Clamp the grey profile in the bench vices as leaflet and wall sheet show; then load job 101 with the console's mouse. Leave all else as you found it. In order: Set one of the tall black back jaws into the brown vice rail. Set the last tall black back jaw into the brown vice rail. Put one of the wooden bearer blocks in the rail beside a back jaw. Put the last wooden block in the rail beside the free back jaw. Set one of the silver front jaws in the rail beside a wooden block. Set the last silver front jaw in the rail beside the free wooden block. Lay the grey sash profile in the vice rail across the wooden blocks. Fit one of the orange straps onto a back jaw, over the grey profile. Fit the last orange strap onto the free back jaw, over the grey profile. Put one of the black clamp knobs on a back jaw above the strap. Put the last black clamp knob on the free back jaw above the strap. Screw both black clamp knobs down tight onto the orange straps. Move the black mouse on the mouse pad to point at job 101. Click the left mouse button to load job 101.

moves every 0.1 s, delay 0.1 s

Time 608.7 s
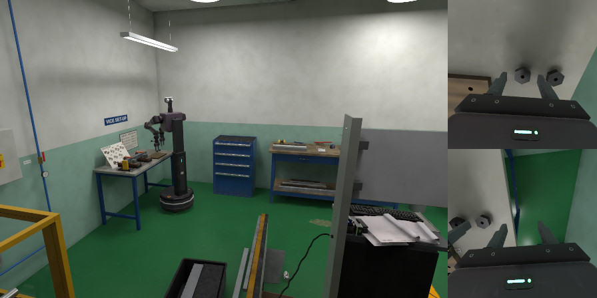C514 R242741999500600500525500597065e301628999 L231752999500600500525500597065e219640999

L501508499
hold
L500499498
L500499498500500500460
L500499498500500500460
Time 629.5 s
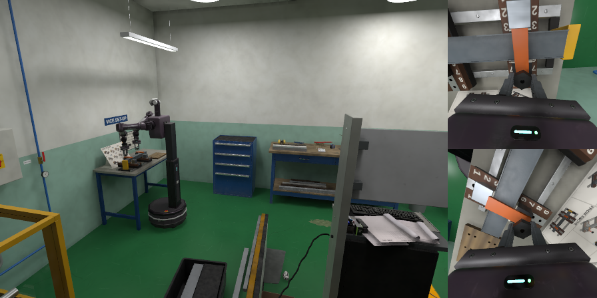C514 R199711999500600499406500467034e240596999 L183716999500600500462500408034e203612954

R502505499
R501504500
R501505500
R502505500
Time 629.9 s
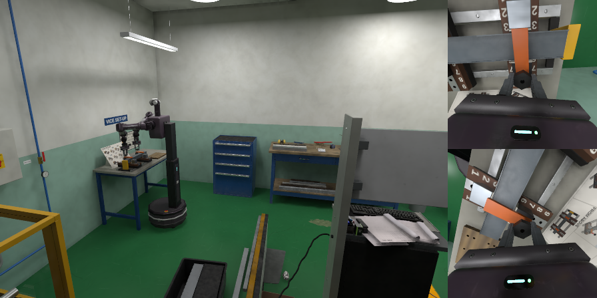C514 R199714999500600499406500467034e239598999 L183716999500600500462500408034e203612954

R502505499
hold
R501499500 L501499500
hold
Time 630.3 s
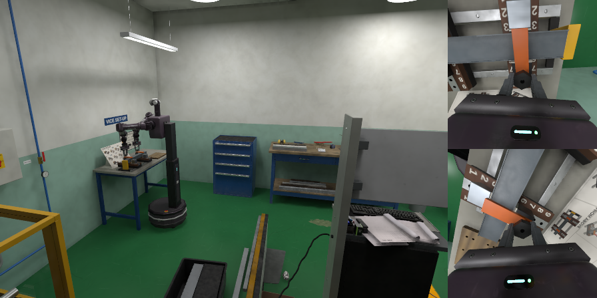C514 R199716999500600500406500467034e239599999 L183716999500600500462500408034e203612954

hold
R502499499
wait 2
R502499499500503500500 L501499499500504500500
R502499499500522500500 L501499499500522500500
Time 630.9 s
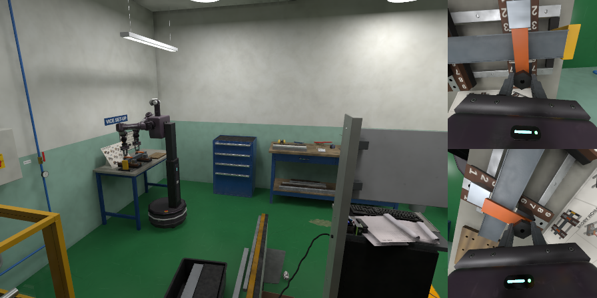C514 R199716999500600500406500467034e239599999 L183716999500600500462500408034e203612954

R502499499499542500500 L501499500500542500500
R502499499499551500500 L501499500500551501500e498489507
R501499499500553500500 L501499500500552501500
R501499500499553500500 L501499499500551500500e498488509
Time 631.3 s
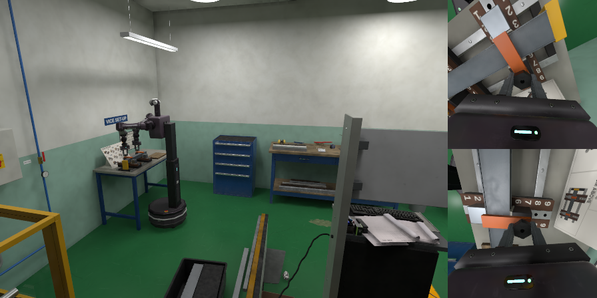C514 R200716999500600500402500519034e240604999 L183716999500600500419500441034e203609956

R501499500499553500500 L501499499500552500500
R502499499500552500500 L501499499500552501500e499487509
R502499499500552500500e501512502 L501499499500552501500e499493507
R502499500500552500500 L501499500500552500500
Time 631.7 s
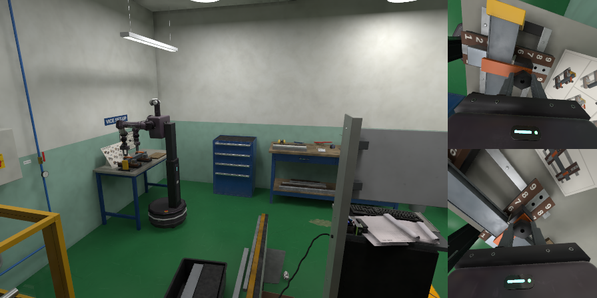C514 R199716999500600500447500585034e242611999 L183716999500600500401500517034e203603959

R501499500500551500500 L501499499500552500500e499501503
R502499500499552500500 L501499499500552501500
R502499500500552500500 L501499499500551501500e500502500
R501499499500552500500 L501499500500552500500
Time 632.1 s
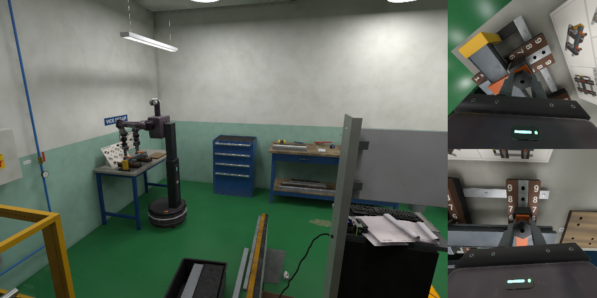C514 R200716999500600500524500597034e243616999 L183716999500600500444500583034e203602959

R501499499500552500500e501510499 L501499500500552500500e499502503
R502499500499552500500 L501499500500552501500e499503501
R502499500499552500500e501507500 L501499500500552501500e499503501
R502499499500552500500e498502497 L501499500500552500500
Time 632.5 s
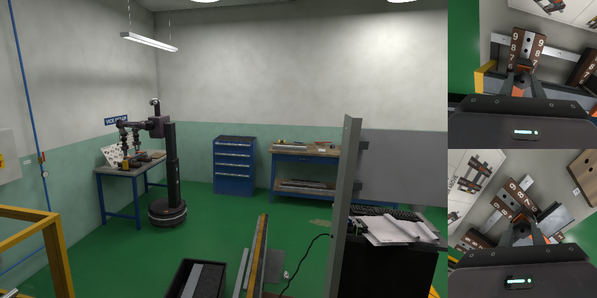C514 R200716999500600500591500541034e245621999 L183716999500600500531500595034e203603959

R501499499500552500500 L501499500500552500500e499501503
R501499500499551500500e498499498 L501499500500552500500e500506498
R502499500499552500500 L501499500501552500500
R502499499499552500500e499501498 L501499500501552500500e500500503
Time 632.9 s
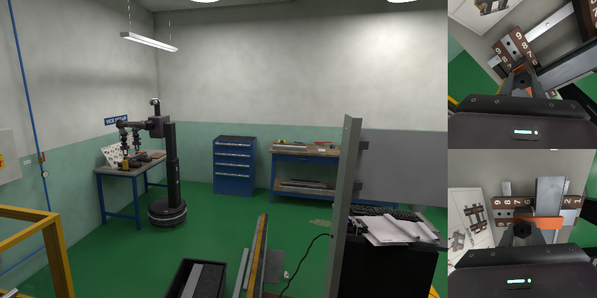C514 R199716999500600500596500473034e245621999 L183716999500600500585500553034e203603959

R501499499499552500500e498497498 L501499500500552500500e499501503
R501499499499552500500e498500498 L501499500500552500500e499504501
R502499500499552500500e499500499 L501499500500552500500
R502499500499552500500 L501499500500552500500
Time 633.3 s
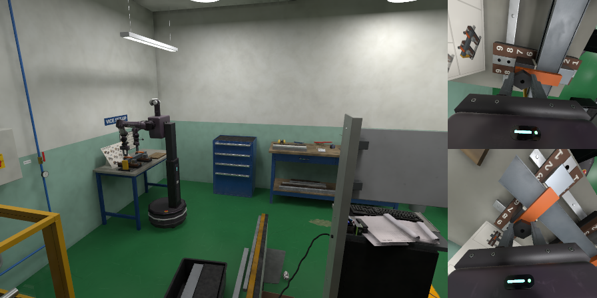C514 R199716999500600500547500412034e244621999 L183716999500600500597500475034e203603959

R502499500500548500515 L501500500500548501515
R502499500500530500500 L501500500500530501500
L501499500500510500500
hold
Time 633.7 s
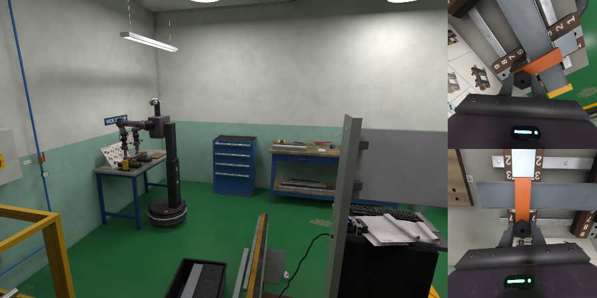C514 R200716999500600500483500401034e245624999 L183716999500600500562500421034e203599962

hold
hold
hold
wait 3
R501500500
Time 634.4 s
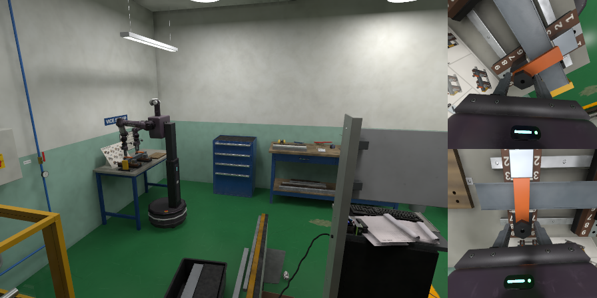C514 R200716999500600500482500402049e245624999 L183716999500600500561500421049e202599962

Re498498498
hold
hold
R501499500500478500500 L501500500500478500500
R501499500500456500500 L501500500500455500500
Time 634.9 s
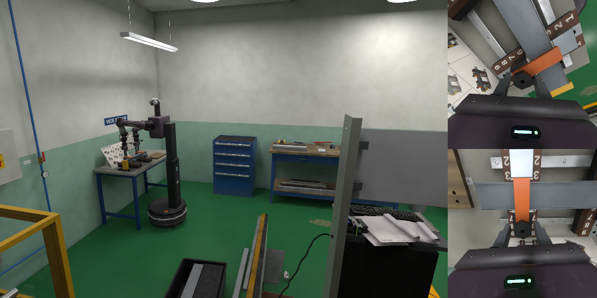C514 R200716999500600500482500402049e245623999 L183716999500600500561500421049e202599962

R501499500500449501500e496488498 L501499499500449500500
R501499499500448501500 L501499499500448500500
R501499499500448500500 L502499499500448500500
R501499500500448500500e495488495 L501499499500448500500
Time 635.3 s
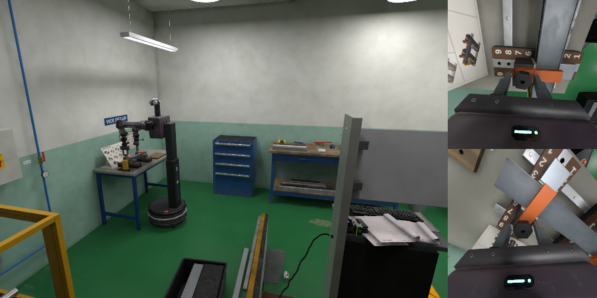C514 R200716999500600500553500415049e244619999 L183716999500600500598500483049e203605958

R501499500500448500500 L501500500500448500500
R501499500500448500500 L501500500500449500500
R502499500500449501500 L502500500500449500500
R502499500500448501500e495486494 L501499500500448500500e500507499
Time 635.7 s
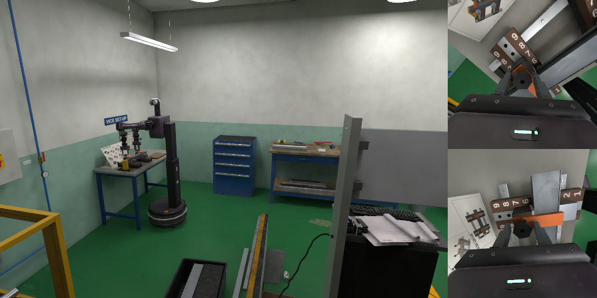C514 R199716999500600500598500480049e242614999 L183716999500600500581499559049e203611955

R501499500500448500500 L501499500500448500500
R501499500500449500500 L501499500500448500500
R501499500500448501500 L501500499499448500500
R501499500500448501500e495486491 L501499499499448500500
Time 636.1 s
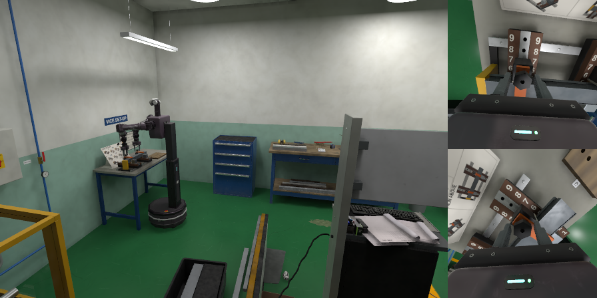C514 R200716999500600500583500556049e241608999 L183716999500600501513499599049e204615953

R501499501500448501500 L502499500500448500500
R502499500500448500500 L502499501500449500500
R502499500500449500500e497496494 L502500500500449500500
R501499500500449501500 L501500500500448500500
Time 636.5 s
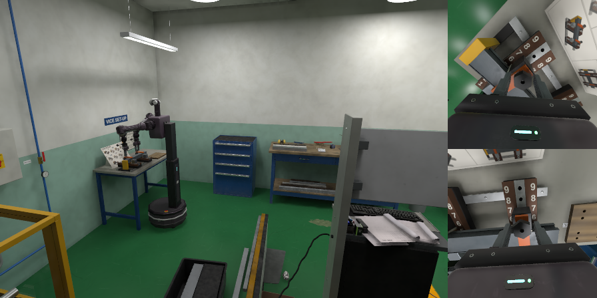C514 R200716999500600500516500599049e239601999 L183716999500600500438500578049e205620952

R501500501500448501500e499500498 L501499500500448500500e500503502
R501499500500448500500e499504500 L501499500500448500500e498497504
R502500500500449500500e499501499 L501499500500448500500
R501499500500448501500e499502499 L501499500500448500500e499500503
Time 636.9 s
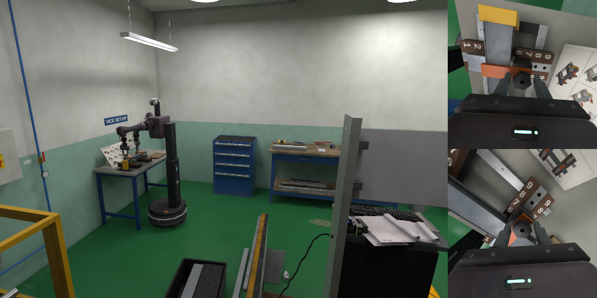C514 R200716999500600500440500580049e239601999 L183716999500600500400500509049e205622951

R501499500500448501500e499503499 L501499500500448500500
R501500500500448500500e499502498 L501499501500448500500e499501504
R501500500500448500500e498502498 L502500500500449500500e498498503
R501499500500452500500e499502499 L501499500500452500500
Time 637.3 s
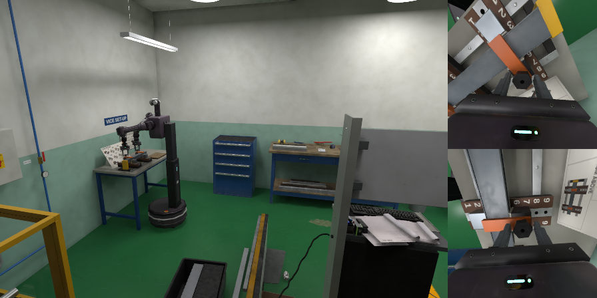C514 R200716999500600500401500512049e239601999 L183716999500600500424500435049e205622951

R501499500500470500500 L502499500500470500500
L502499499500490500500
hold
R501499500500500501460 L501499500500501500460
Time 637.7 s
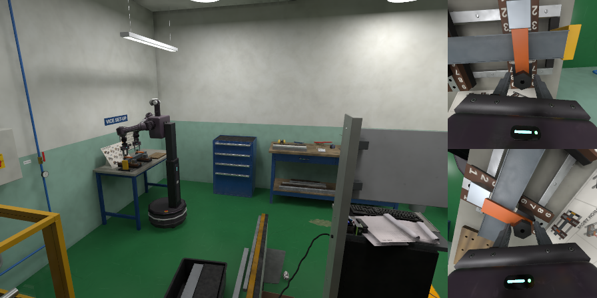C514 R200716999500600500406500466049e239601999 L183716999500600500462500407049e206622951

R501499500500500501460 L501500500500501500460
R502499501500501500460 L501500500500500500460
hold
R501500500500500500462 L501499500500500500460
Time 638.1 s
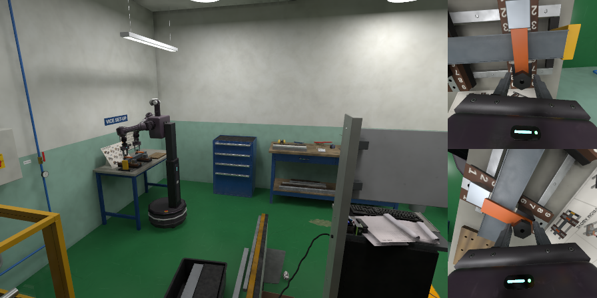C514 R199716999500600500406500467034e239601999 L183716999500600500462500408035e205623951

hold
hold
hold
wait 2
R502500500500522500500 L501499500500522500500
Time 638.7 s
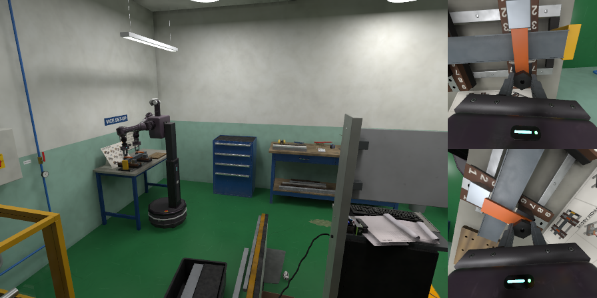C514 R199716999500600500406500467034e239601999 L183716999500600500462500408034e205623951

R502500500500545500500 L501499500500545500500e497492505
R502500500500551500500 L501499500500551500500
R502500500500552500500 L501499500500552500500
R501500500500552500500 L501499500500552500500e497490506
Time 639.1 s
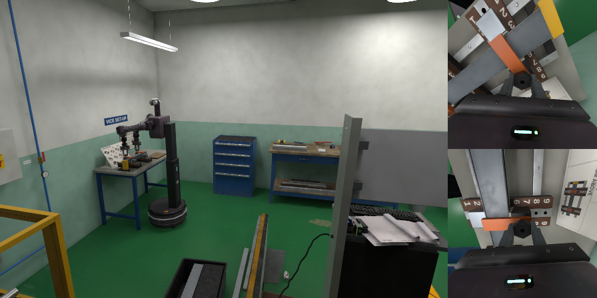C514 R199716999500600500404500529034e240605999 L183716999500600500414500449034e205620952

R501500500500552500500 L502499500500552500500
R501500500500552500500 L502499500500552500500
R501500500499552500500 L501499500500552500500e497487507
R501500500499552500500e502512502 L501499499500552500500
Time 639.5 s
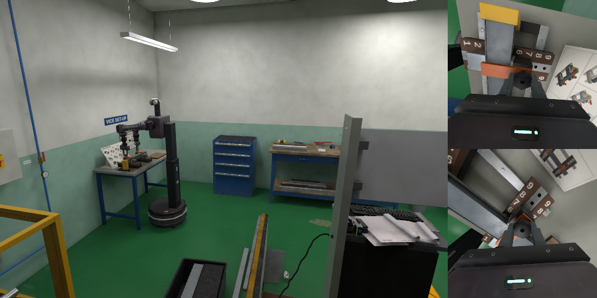C514 R200716999500600500455500589034e242612999 L183716999500600500404500527034e204616953

R501500500500552500500 L501499499500552500500
R501500500500552500500 L501499500500552500500
R501500500499552500500 L501499500500552501500
R501500500499552500500 L501499499500552501500
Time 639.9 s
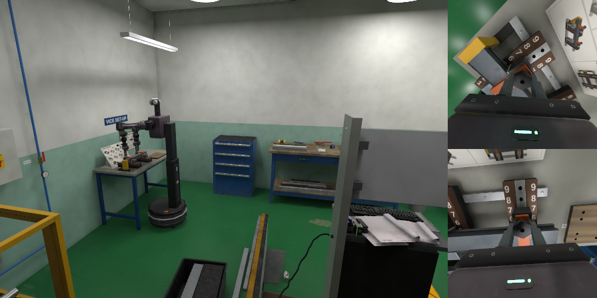C514 R200716999500600500533500594034e243617999 L183716999500600500453500588034e203610956

R501500500500552500500e501509500 L501499500500552500500
R501500500500552500500 L501499500500552500500e498487512
R501500500500552500500e499501499 L501499500500552501500
R501500500500552500500 L501499500500552501500e499494506
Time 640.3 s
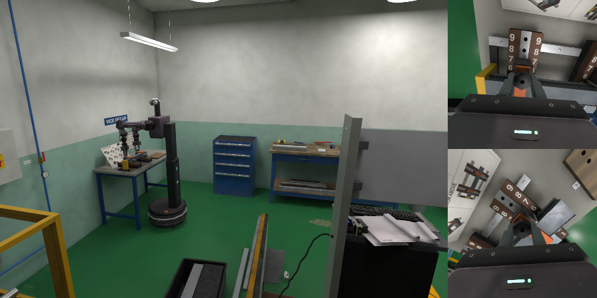C514 R200716999500600500591500541034e245622999 L183716999500600500531499595034e203605958

R501500500500552500500e499502498 L501499500500552501500
R501500500500552500500e499500499 L501499500500551501500e499501502
R501500500500552500500 L501499500500552501500e500504499
R501500500500551500500e499501499 L501499500500552501500e499504501
